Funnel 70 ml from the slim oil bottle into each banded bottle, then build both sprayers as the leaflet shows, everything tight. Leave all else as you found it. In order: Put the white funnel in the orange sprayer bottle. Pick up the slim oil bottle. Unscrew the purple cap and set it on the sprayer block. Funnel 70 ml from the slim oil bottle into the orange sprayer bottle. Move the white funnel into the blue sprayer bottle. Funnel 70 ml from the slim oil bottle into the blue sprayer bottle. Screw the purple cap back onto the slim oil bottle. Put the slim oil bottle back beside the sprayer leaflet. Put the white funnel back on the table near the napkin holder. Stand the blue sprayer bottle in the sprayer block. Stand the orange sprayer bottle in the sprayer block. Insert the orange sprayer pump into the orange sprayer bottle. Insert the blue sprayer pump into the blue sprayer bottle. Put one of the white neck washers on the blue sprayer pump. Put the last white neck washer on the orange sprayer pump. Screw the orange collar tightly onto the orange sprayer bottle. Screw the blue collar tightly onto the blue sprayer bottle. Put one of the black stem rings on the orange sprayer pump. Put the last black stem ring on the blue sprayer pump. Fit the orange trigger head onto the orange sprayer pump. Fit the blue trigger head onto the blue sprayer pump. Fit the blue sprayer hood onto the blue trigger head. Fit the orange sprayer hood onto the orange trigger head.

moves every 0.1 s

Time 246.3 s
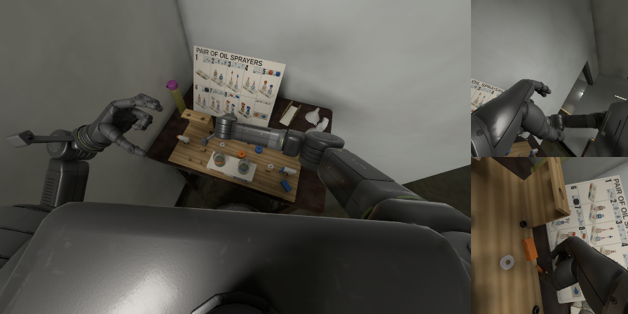C564 R498658362538591516461501592013t515527624i515567626m506544573r490540565l479539559e560597301 L454569299593501462467550420087t515504624i523403626m507402626r490460566l479461559e395610227 E504564

hold
hold
R505509501501499500500
R509519503501498500500
R511523503500498500500e504504497
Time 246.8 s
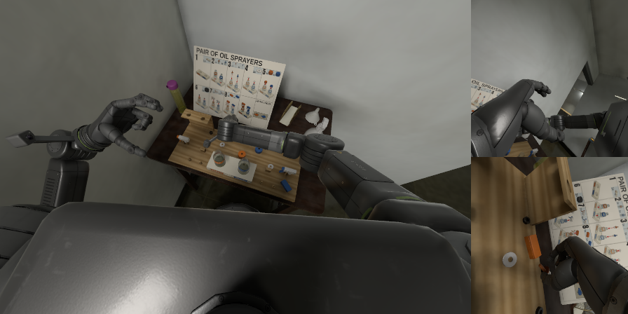C564 R500663363538591517459500591013t515527624i515567626m506544574r490540566l479539560e561598300 L454569299593501462467550420087t515504624i523403626m507402626r490460566l479461559e395610227 E504564

R509517504
R505509502
hold
R503504500t501504501i500494500
hold
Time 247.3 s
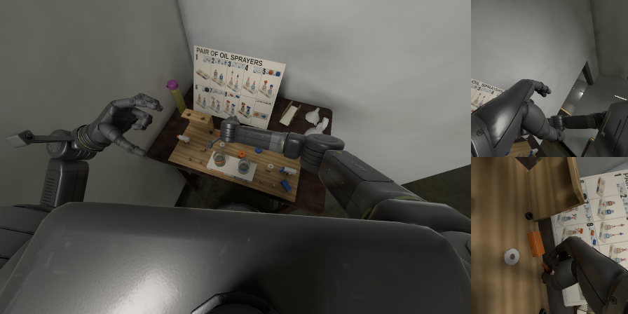C564 R501665364538591517459500591012t513527624i515564626m506544574r490540566l479539560e561598300 L454569299593501462467550420087t515504624i523403626m507402626r490460566l479461559e395610228 E504564

Ri500494500
Rt502506500i501493500
Rt502507500i501494500
Rt502507500i501493500
Rt503508499i501494499
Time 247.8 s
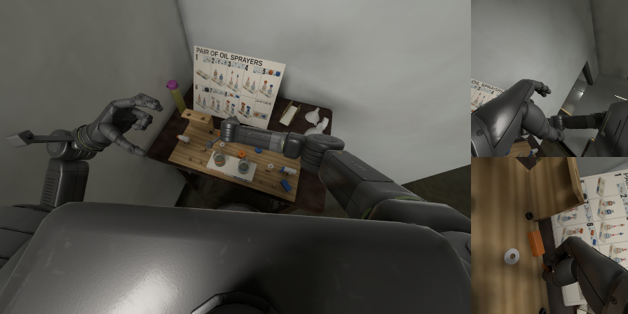C564 R501665364538591517459500591004t512531625i516556627m506544574r490540566l479539560e561598300 L454569299593501462467550420087t515504624i523403626m507402626r490460566l479461559e395610228 E504564

Rt503509499i500497499
Rt503510499
hold
R501498500t504509499
R499489499t504507498i501495498
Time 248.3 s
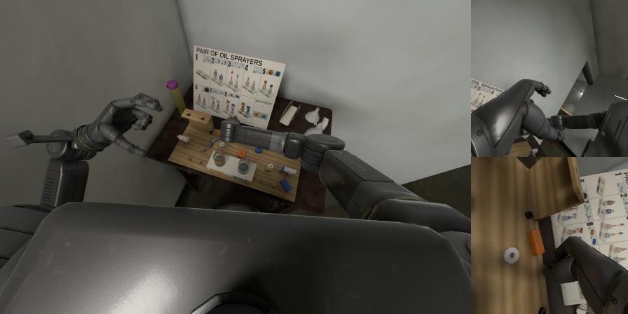C564 R501665363538591517459501591000t513538625i516555626m506544574r490540566l479539560e561598300 L454569299593501462467550420087t515504624i523403626m507402626r490460566l479461559e395610227 E504564

R495480498t504509497i502489497m500500497r500500498l500500498
R492475496t502508497r500500497l501500497
R492479496t501508497m500500497
Rt501510497i501491497m500500497r500500497l501501497
R499496499t501511496i501490496m500500497r500500497
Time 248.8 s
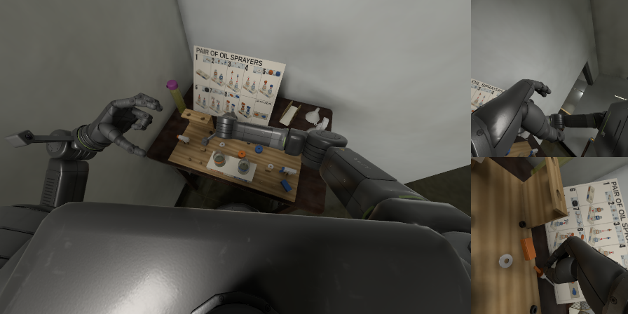C564 R498657362538591517459500591000t514540624i517551625m506544570r491540562l479540556e562596301 L454569299593500462467550420087t515504624i523403626m507402626r490460566l479461559e395610227 E504564

R501499500t502511496i502489495m500500497l500500498
Rt502512496i502489496m500500497r500500497l500500498
R501500501499499500500t502511496
R499501503493498497500t502505498i501496498m500500501r499500500l500501500
R498502505486496493500t501494499i499511501m500499505r499500503l501499502
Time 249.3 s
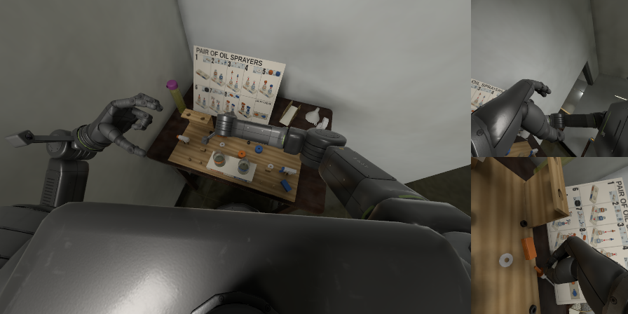C564 R497657362540591512457506590000t514539624i517549625m506544568r490540559l479540554e561596302 L454569299593501462467550420087t515504624i523403626m507402626r490460566l479461559e395610227 E504564

R497503507482495491500t500487500i498516501m500500506r500500504l500499505
R497504507482495491500t500488500m500500506
R498502504488497495500i499512499r500500502l500500503
Ri499506499r500500502l500500502
Rr500500502
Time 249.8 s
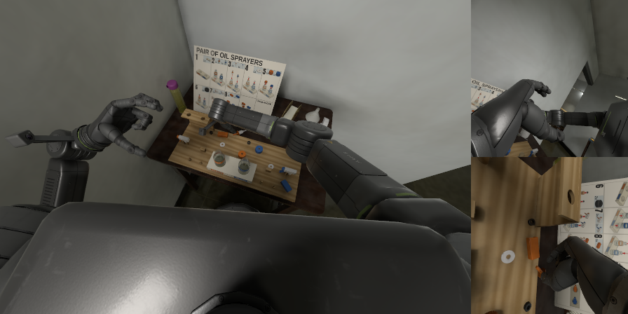C564 R497658364548587497454529584014t514527624i515567626m506544575r490540564l479539559e550591304 L455569299593500462467550420087t515504624i523403626m507402626r490460566l479461559e395610227 E504564

Rr500500502
R501499500500500500500
hold
hold
R506509499t501501500
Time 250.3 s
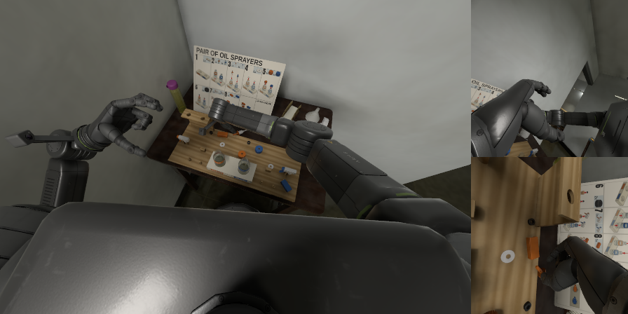C564 R497658364548587497454529584014t515526624i515567626m506544575r490540565l479539560e550591304 L454569299593500462467550420087t515504624i523403626m507402626r490460566l479461559e395610227 E504564

R511519498
R514523498
R511517499
R506509500500500499500e500499499
hold
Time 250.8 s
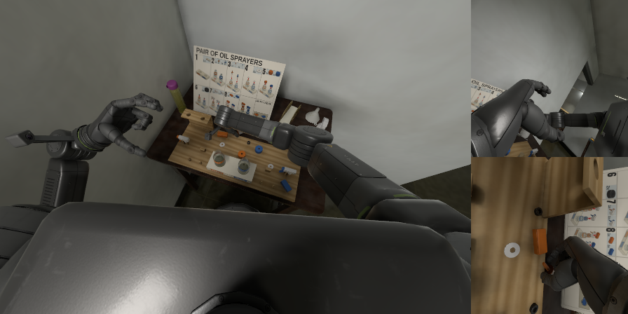C564 R501666364549587497454529584013t515527624i515567625m506544575r490540566l479539560e552594303 L454569299593501462467550420087t515504624i523403626m507402626r490460566l479461559e395610227 E504564

hold
hold
Rt500501500i500499500
Rt500503500i501497500
hold
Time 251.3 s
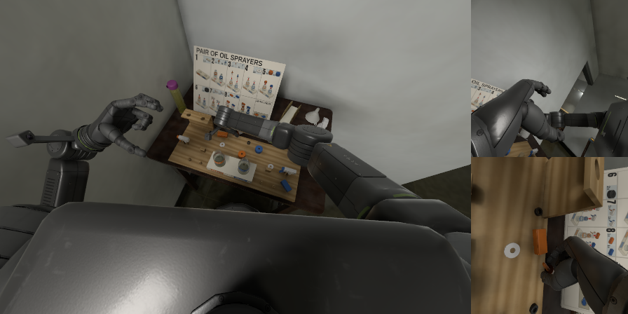C564 R501666364549587497454529584010t515529624i515565625m506544575r490540566l479539560e551593303 L454569299593501462467550420087t515504624i523403626m507402626r490460566l479461559e395610227 E504564

Rt499503500i500497500
Rt500503500i500497500
hold
Rt500503500i500497500
Rt500503500i500497500
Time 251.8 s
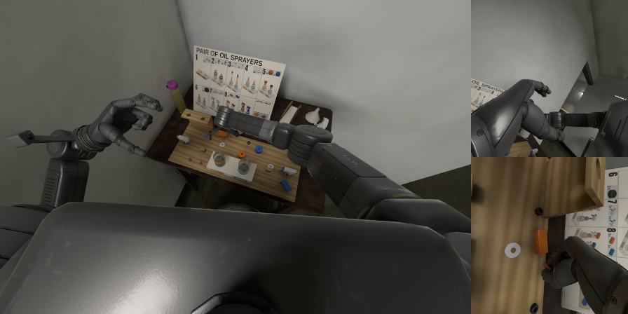C564 R501667363549587496454529584005t515532624i515561625m506544575r490540566l479539560e551593303 L454569299593501462467550420087t515504624i523403626m507402626r490460566l479461559e395610227 E504564

Ri500497500
Rt500504500i500497500
Rt500504500i500497500
Rt500505500i500497500
Rt500505500i500496500
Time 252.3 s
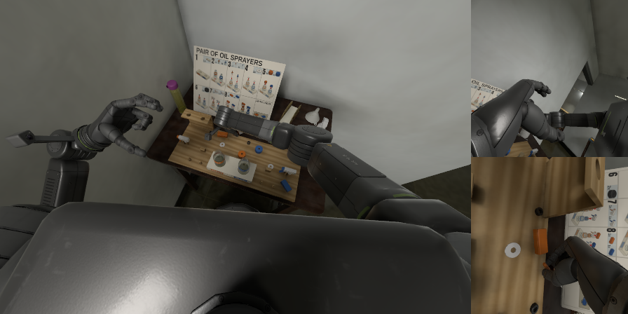C564 R501667363549587496454529584000t514535625i516557626m506544575r490540566l479539560e551593303 L454569299593501462467550420087t515504624i523403626m507402626r490460566l479461559e395610227 E504564

Rt501506500i500498500
Rt501507500i500501500
Rt501506498i501495498m500500499
Rt502509496i502490496m500500497r500501498l500500498
Rt502512495i502486495r500500497l501500497
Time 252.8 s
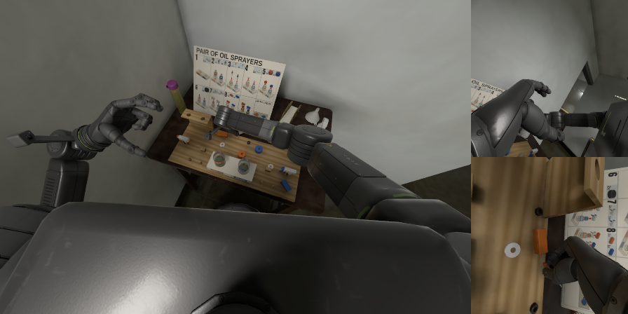C564 R501666364549587496454529584000t514537625i516556625m506544573r490541564l478539559e551593303 L454569299593501462467550420087t515504624i523403626m507402626r490460566l479461559e395610227 E504564

Rm500500497
Rm500500497r500500497l501501497
R501499499i502489496m500500497r500500497
R498491500t502513496m500500497l500500498
R495482500t502511497i502491497m500500497r500500497l500500498
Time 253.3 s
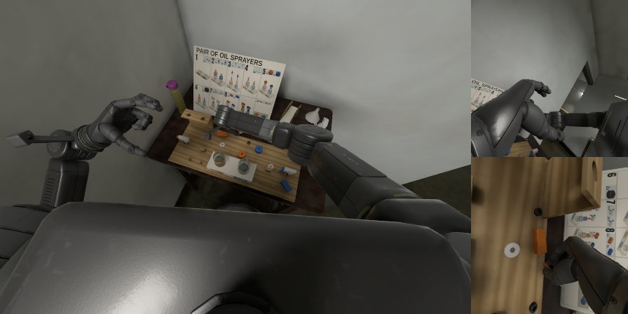C564 R501665363549587496454529584000t514537624i516555625m506544568r490540560l479540555e551593303 L454569299593500462467550420087t515504624i523403626m507402626r490460566l479461559e395610227 E504564

R490475501t502507498i501494498m500500497l500500498
R490476500t501506499i500495499m500500497r499501498l500501498
R492484500t501506498m500500499r499502500
Rt501506498l500501500
Ri501494498m500500501l500500501
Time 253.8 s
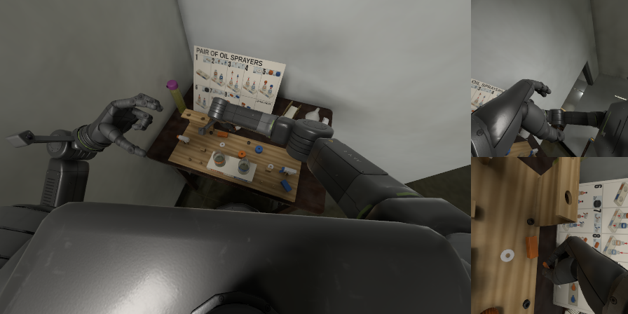C564 R497657364549587496454529584000t514537625i516556626m506544566r490542559l478541553e550590305 L455569299593500462467550420087t515504624i523403626m507402626r490460566l479461559e395610227 E504564

hold
hold
R500489493497500507500
R498478485493500514500
R498465477489500522500
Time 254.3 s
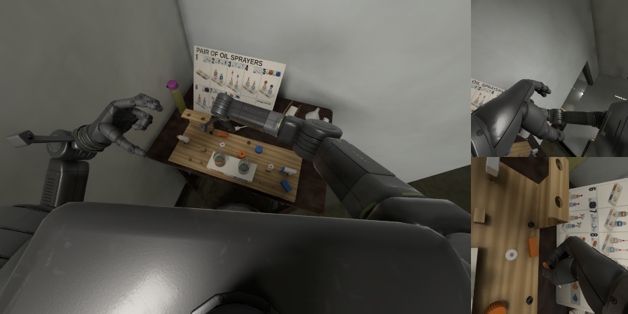C564 R496652360539592491451528582000t514537625i516555626m507544566r490542559l478540554e556590305 L455569299593500462467550420087t515504624i523403626m507402626r490460566l479461559e395610227 E504564

R497458472487499527500t501508498i501494498
R497453470486499530500t501509497i501492497m500500499e547503493
R496452469485499531500t501510497i501491497m500501498r500500498l500501499
R495453468485499531500t502511497i502490497r500501498l500501498
R495454468485499531500t502512496i502489496m500501498r500501498
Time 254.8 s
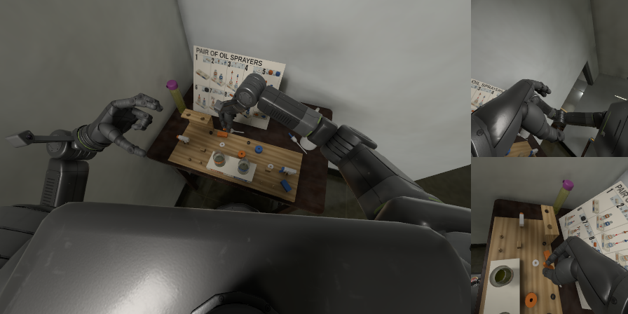C564 R491630344491595470437518576000t514537625i516555626m507545565r490543557l478541552e576593301 L454569299593501462467550420087t515504624i523403626m507402626r490460566l479461559e395610227 E504564

R495455468484499531500m500500498r500501498
R495455468484498532500
R495456468484498532500
R495459469485499531500
R495469471486499528500
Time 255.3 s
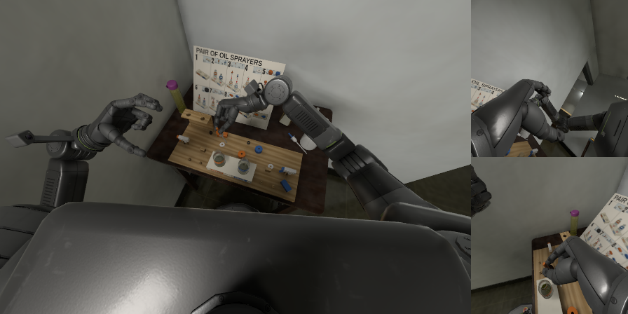C564 R487609328449569449430502572000t514537624i516555626m507545563r490543556l478541551e586601291 L454569299593501462467550420087t515504624i523403626m507402626r490460566l479461559e395610227 E504564

R494481474487499525500
R497492484491499516500
hold
R501499500499500502500t502509497i501492497l500500499
Rt501506498i500495498m500500501r500500501l501500500
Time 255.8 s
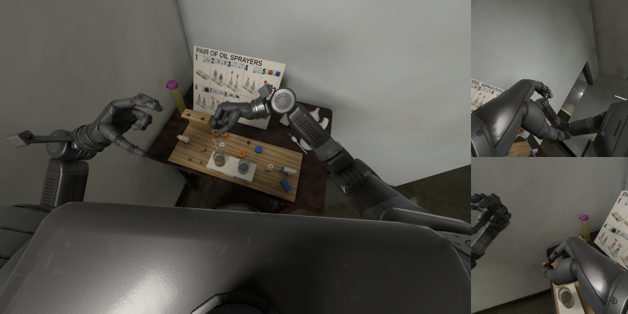C564 R485605323438553442430496571000t514537624i516555626m507545563r490543556l478541551e586608283 L454569299593501462467550420087t515504624i523403626m507402626r490460566l479461559e395610227 E504564

Rm500499502r500499502l501500501
R501505499m500499503l501499502
R500515497499500500500r500499502
R500528498497500499500
R499538502496500499500
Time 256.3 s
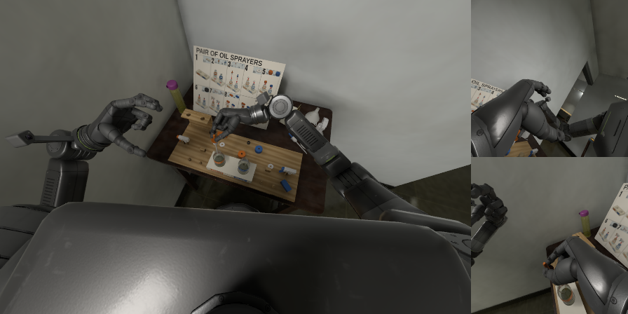C564 R485612322438552441430498571000t514537624i516556625m507544566r490542559l479540553e586610281 L454569299593501462467550420087t515504624i523403626m507402626r490460566l479461559e395610227 E504564

R499544504496500499500
R499543503498500499500
R500536501499500499500i501493498l500500501
R501528500t501508498i501492498
R501521500t501507498i501493498r500500499l500501500
